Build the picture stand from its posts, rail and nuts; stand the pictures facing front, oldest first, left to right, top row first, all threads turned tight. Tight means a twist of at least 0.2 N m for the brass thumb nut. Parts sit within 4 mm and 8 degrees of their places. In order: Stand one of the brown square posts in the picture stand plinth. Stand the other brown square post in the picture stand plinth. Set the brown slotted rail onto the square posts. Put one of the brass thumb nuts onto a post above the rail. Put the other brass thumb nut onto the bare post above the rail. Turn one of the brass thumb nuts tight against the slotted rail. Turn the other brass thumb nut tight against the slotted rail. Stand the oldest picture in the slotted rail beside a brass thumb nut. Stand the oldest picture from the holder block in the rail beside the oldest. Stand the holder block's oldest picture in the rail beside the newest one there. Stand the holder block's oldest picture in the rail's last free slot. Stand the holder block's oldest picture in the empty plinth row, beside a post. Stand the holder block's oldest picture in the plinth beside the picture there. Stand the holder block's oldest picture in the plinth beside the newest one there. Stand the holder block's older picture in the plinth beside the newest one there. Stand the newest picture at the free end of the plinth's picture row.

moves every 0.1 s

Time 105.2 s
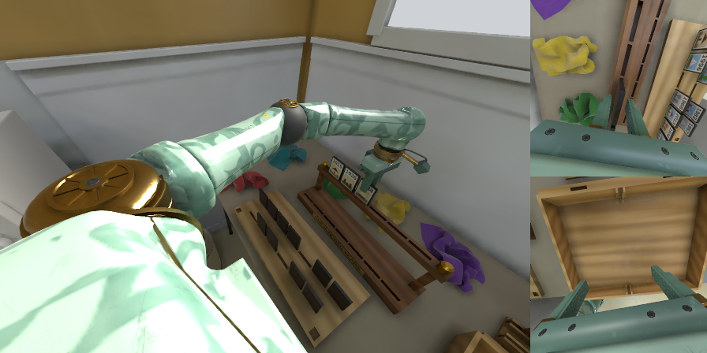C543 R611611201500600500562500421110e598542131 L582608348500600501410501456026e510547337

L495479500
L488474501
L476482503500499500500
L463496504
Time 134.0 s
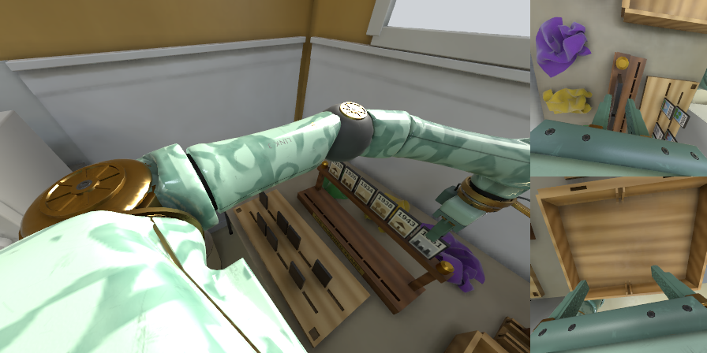C543 R611611201500600500562500421110e598542131 L602601305501600500408501461026e530540314

L469488512500524500500
L458502516500534500500
L451511518500539500500
L449515518500541501500
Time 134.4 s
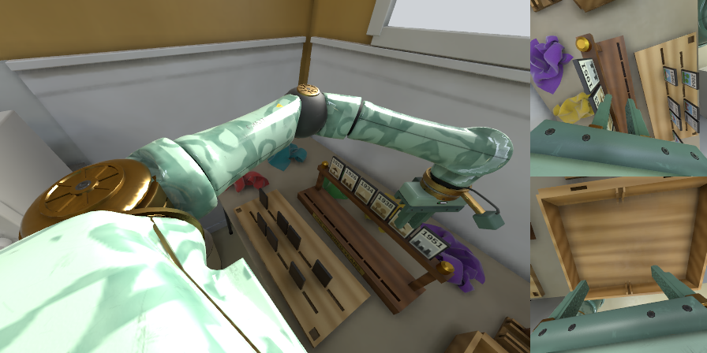C543 R611611201500600500562500421110e598542130 L585602311502600501400502508026e517539331

L448516518500541501500
L448516519500541501500
L448518519499541501500
L449520518499541501500
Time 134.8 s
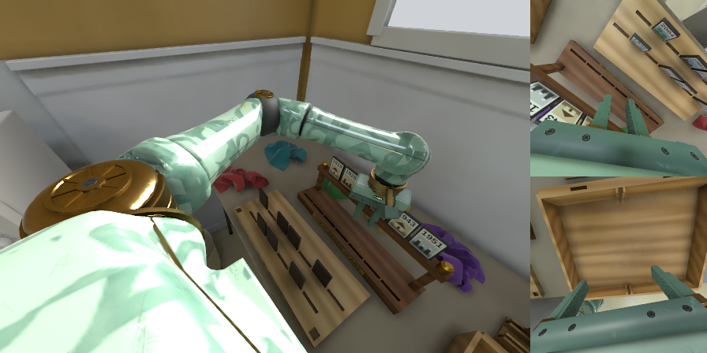C543 R611611201500600500562500421110e598542130 L564609319502600500422501562026e498545344

L450520518500541501500
L450520518500541501500
L449519518500540501500
L449520518500540501500
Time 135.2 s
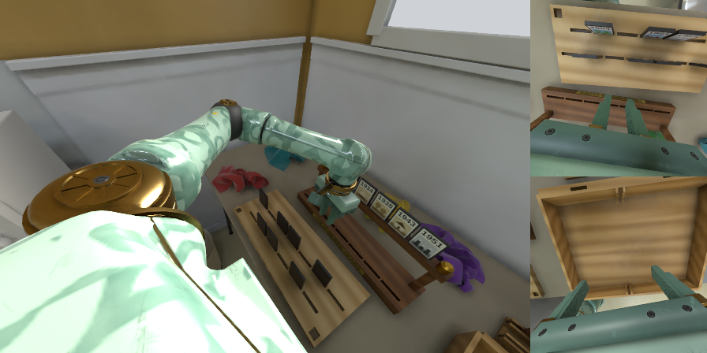C543 R611611201500600500562500421110e598542131 L546617326501600500463500593026e477552351

L450519518500540500500
L451519517500540500500
L451519517500540500500
L451519518500540501500
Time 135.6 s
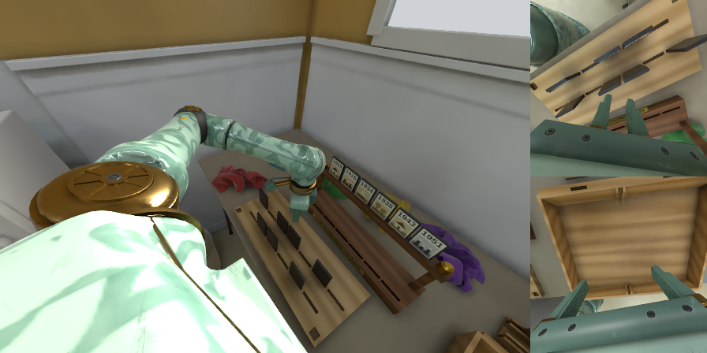C543 R611611201500600500562500421110e598542131 L525625333501600500520500598026e455556351

L450519518500540501500
L451519517500540500500
L453518517500539500500
L459515515500534500500
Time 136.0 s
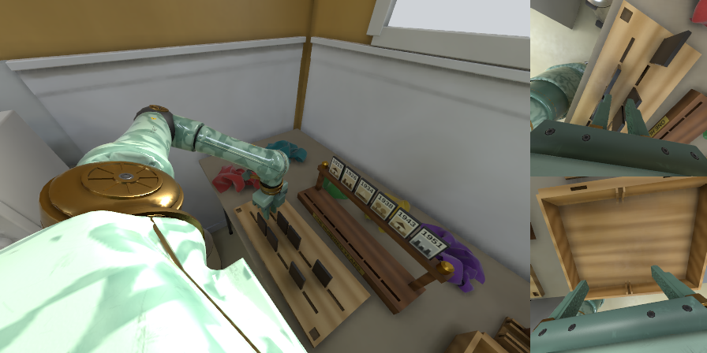C543 R611611201500600500562500421110e598542131 L503634342500600500574500567026e436554347

L470511511500525500500
L482507507500515500500
L492503503500507500500
hold
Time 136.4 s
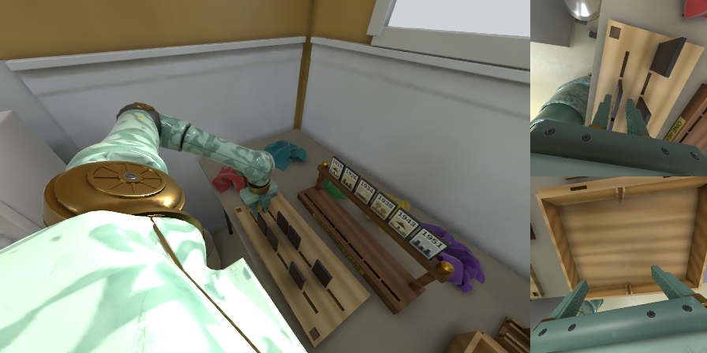C543 R611611201500600500562500421110e598542131 L496636345500600500586500552026e429552345

hold
L499503500500501500500
L499508501
L498514501501502500500
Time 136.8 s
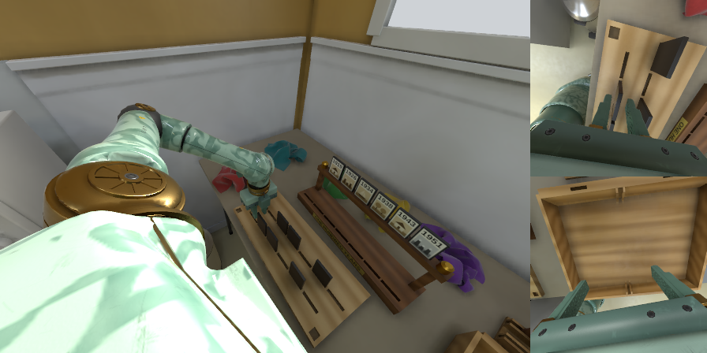C543 R611611201500600500562500421110e598542131 L496639345500600500586500551026e429552345

L498518501501503500500
L498516501
L498510501500501500474
L499505501
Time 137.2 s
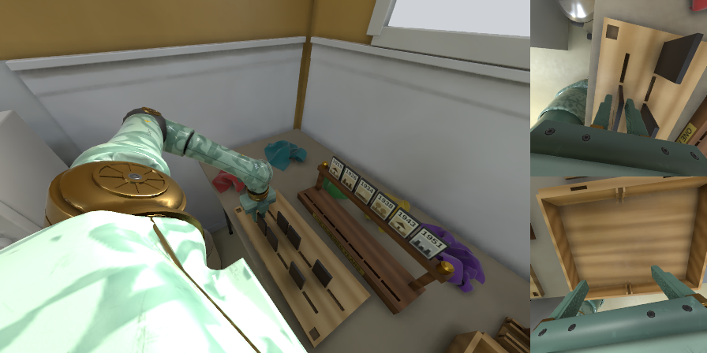C543 R611611201500600500562500421110e598542131 L495645345500600501588500548010e431554345

hold
L499500499500501500500
hold
L498496499
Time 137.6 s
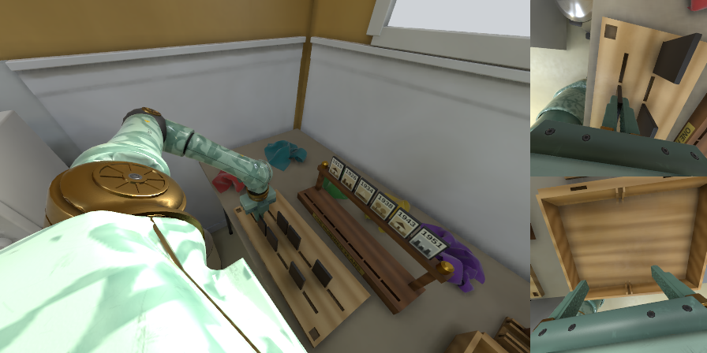C543 R611611201500600500562500421110e598542131 L495645345501600501588498548007e431555345

L498489499
L500475499500499501500
L502463500500496501500
L509455504500485500500
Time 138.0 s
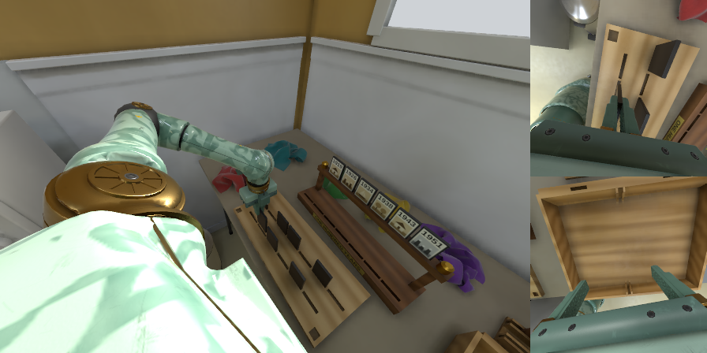C543 R611611201500600500562500421110e598542131 L496633346501600501585499552007e429551344

L516454508499473500500
L523455512499461500500
L528459514500453500500e522494510
L530466515500449501500e525496511
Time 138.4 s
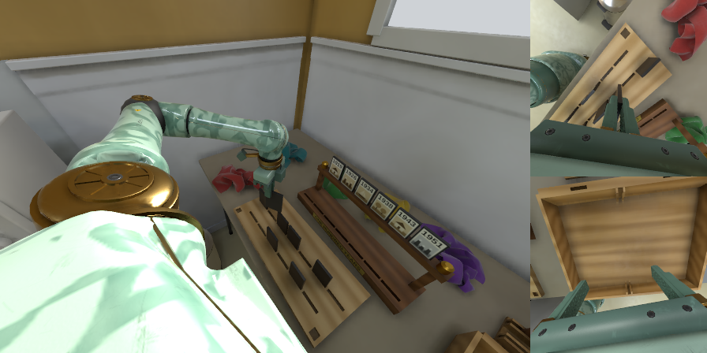C543 R611611201500600500562500421110e598542131 L506615351500600501542499591007e432548346

L531476515500449500500e527500510
L530493515500448500500e529503509
L530508516500448500500
L530517516500449500500
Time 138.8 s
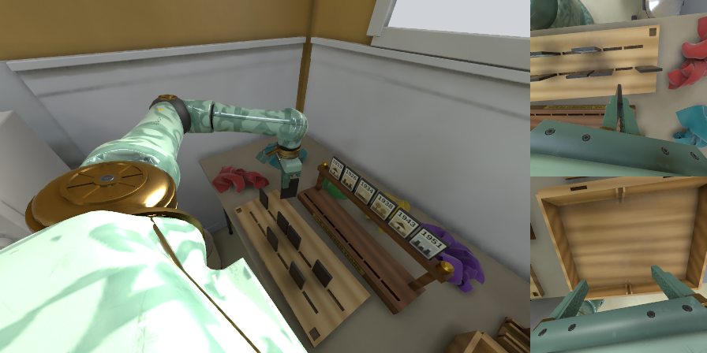C543 R611612201500600500562500421110e598542131 L519614357500600500469500595007e445550350

L529521515500449500500
L529522515501448500500
L529523515501448500500
L529523515501449500500
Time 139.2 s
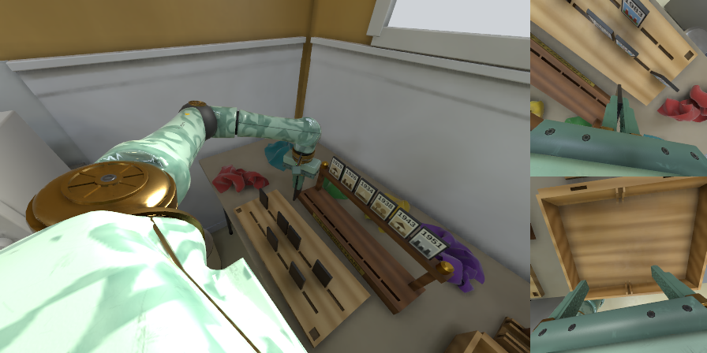C543 R611612201500600500562500421110e598543131 L529622363499600500418500557007e459554352

L529523515501449500500
L529522515501449500500
L528521515501451499500
L524518513501458499500
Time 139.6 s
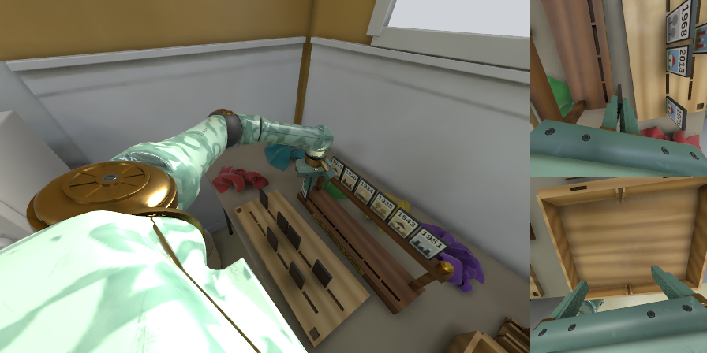C543 R611612201500600500562500421110e598543131 L542631369500600499401499488007e474558350

L518515510501467500500e525504495
L511509506501480500500
L505504503501490500500
L501501501
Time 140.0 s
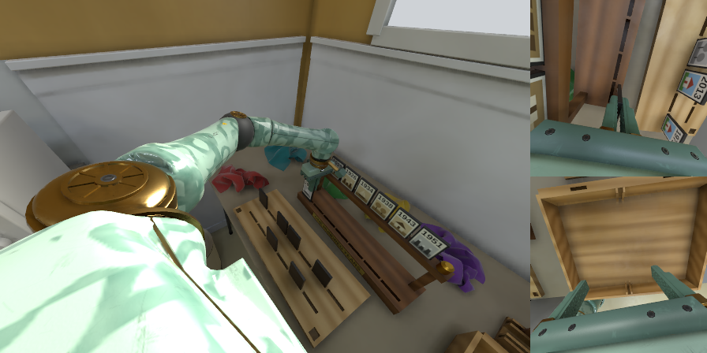C543 R611611201500600500562500421110e598542130 L547635372500600500411500455007e481559349

hold
hold
hold
hold
L505500503
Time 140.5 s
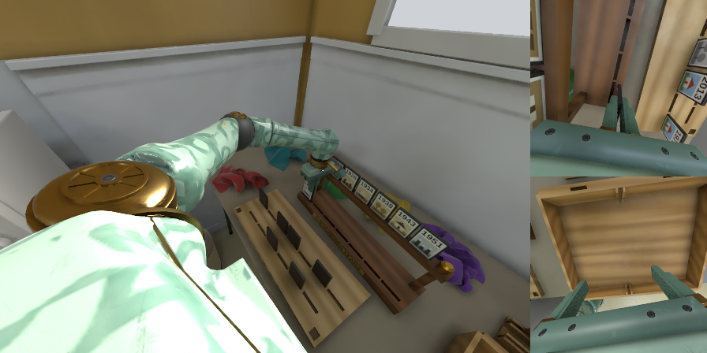C543 R611611201500600500562500421110e598542131 L547635372500600500410500456007e482559349

L510502506501501499500
L508505504
L503508501
L500510500
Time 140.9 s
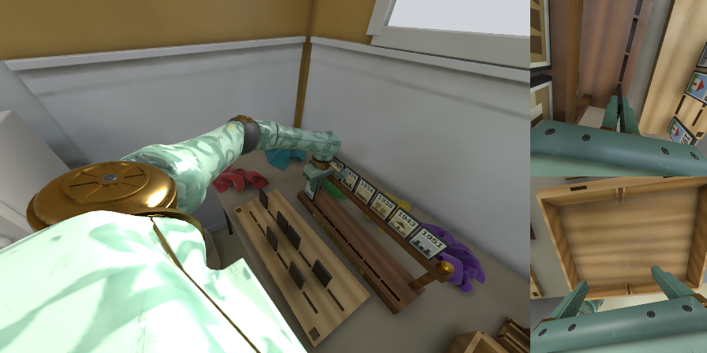C543 R611611201500600500562500421110e598542131 L550638373501600501410501456007e485560347

L499511500
L499510500
L500508500
hold
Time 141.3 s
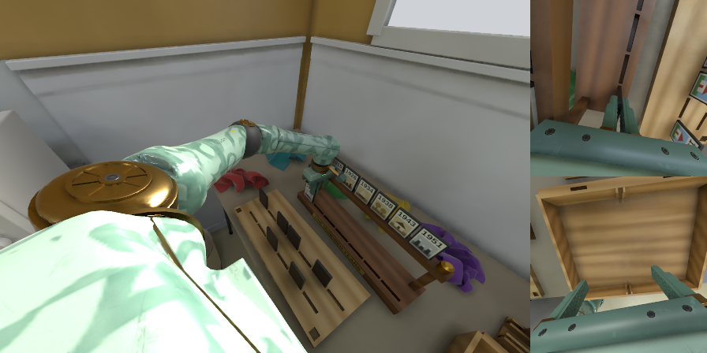C543 R611611201500600500562500421110e598542131 L550641374500600501410501456007e486563347

hold
hold
L499503500500500500519
hold
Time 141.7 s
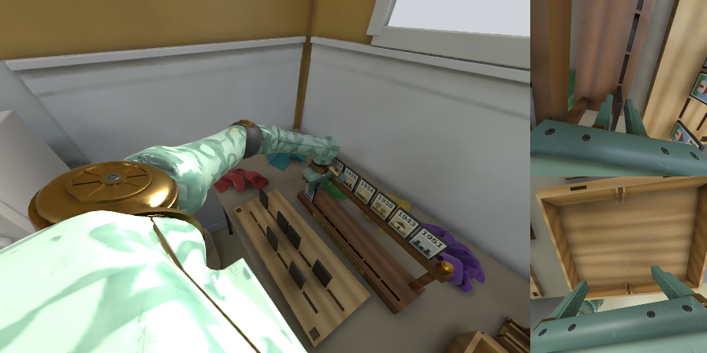C543 R611611201500600500562500421110e598542131 L550642374500600501410501456026e486563346

hold
L500499499
L500497499
L500492500
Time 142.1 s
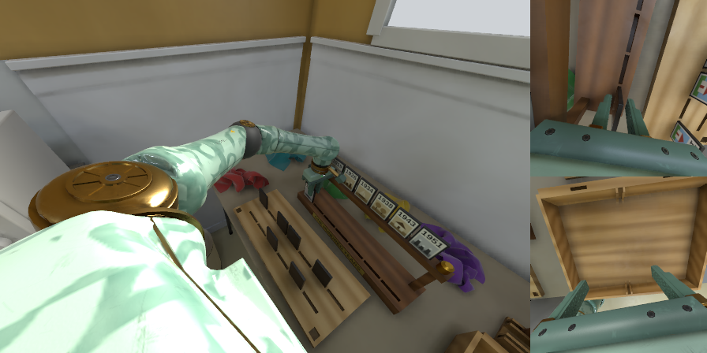C543 R611611201500600500562500421110e598542131 L550641373501600501410501456026e486563346

L499486499500502500500
L497479495500509500500
L494474490500518500500
L491477483499531500500
